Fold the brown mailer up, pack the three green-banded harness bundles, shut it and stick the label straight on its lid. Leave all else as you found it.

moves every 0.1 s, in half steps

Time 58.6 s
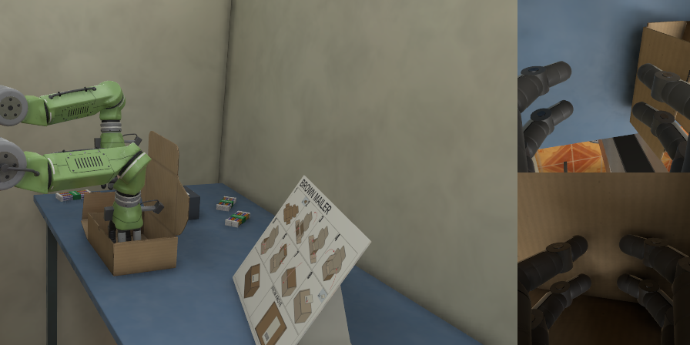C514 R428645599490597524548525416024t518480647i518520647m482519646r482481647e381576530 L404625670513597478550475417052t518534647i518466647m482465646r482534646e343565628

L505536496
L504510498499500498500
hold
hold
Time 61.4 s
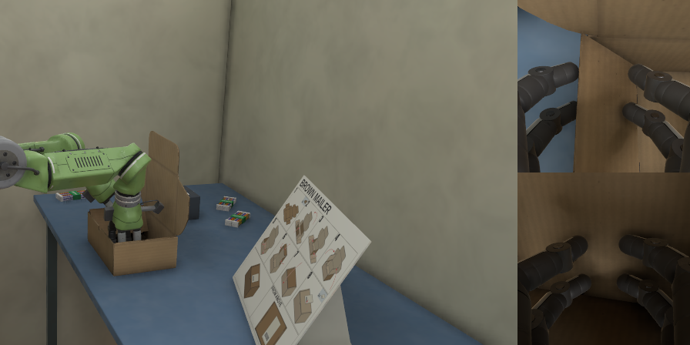C514 R428645599491597524548526416024t518480647i518520647m482519646r482481647e381575530 L424633635558574534551500414038t518526645i518473645m482474645r482525645e314591592

L506526508532474498500t500493499i500509499m500511498r500490498
L502522508519486493500t500492499i500510498m500511498r500490498
L501518511500508487500t500492499i500510498m500512498r500489498
L500518513487524482500t500493498i500509497m500512497r500488497
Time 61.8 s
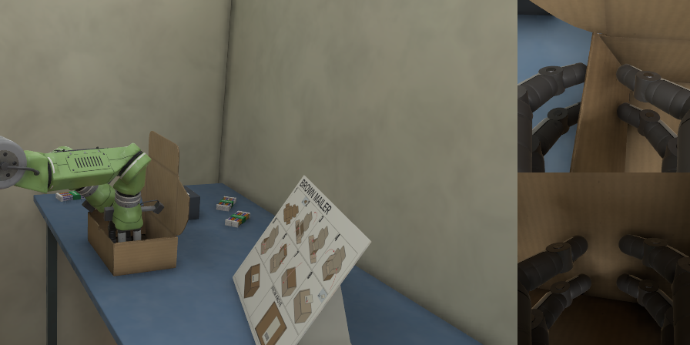C514 R428645599490597524548526416024t518480647i518520647m482519646r482481647e381575530 L424636636561564546556506418018t518516644i518482644m482482644r482520644e313593591

L499516516487520486500i500510497m500512496r500487496
L502514513t500497499i500509497m500511496r500486496
L503514512t500497499i500508497m500511496r500484494
L504514509t500497499i500508497m500511496r500482494
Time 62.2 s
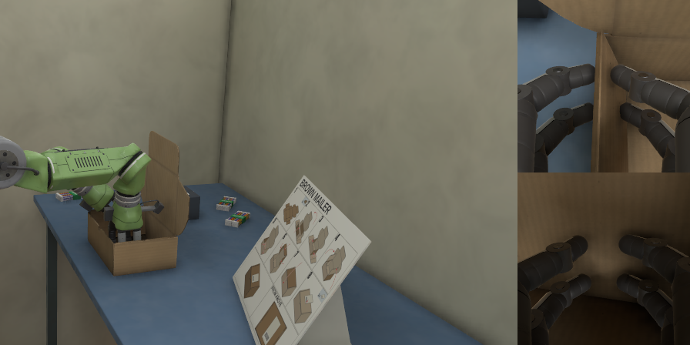C514 R428645599491597524548526416024t518480647i518520647m482519646r482481647e381575530 L424636638567563540551500414009t518512642i518487642m482487643r482521645e309593591

L504514509501500502500t500497499i500508497m500511496r500480493
L506514508t500496499i500508497m500511496r500479493
Lt500495498i500509496m500512495r500478492
Rm500533505 Li500510496m500513495r500477491
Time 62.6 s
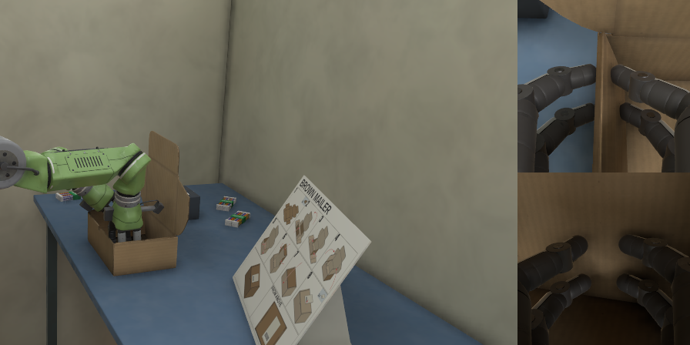C514 R428645599491597524548526416024t518480647i518520647m482519646r482481647e381575530 L424636638567562540551500414008t518512642i518488642m482488642r482521645e309593591

Rm500533505 Lt500494497i500511495m500514494r500476490
Rm500533505 L506512508t500493497i500512495m500515494r500475490
Rm500533504 Li500513495m500516493r500474490
Lt500492496i500514494m500517492r500473489
